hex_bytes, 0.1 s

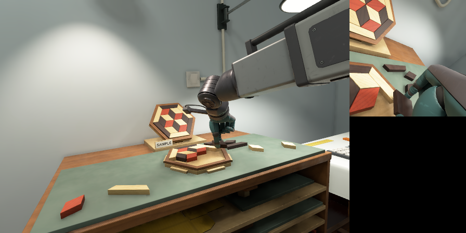R 147 179 625, 7 98 17, 40 -18 90, 12, tips 14 22 122, 15 66 123, 7 32 72, -8 28 66, -16 31 57. Base. Camera 1077, -1 13 99, 100 6 0

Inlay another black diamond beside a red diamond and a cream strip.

84F7E68077E67E18A8FFF80080080080080080080080080080280C7F2800800800800800800
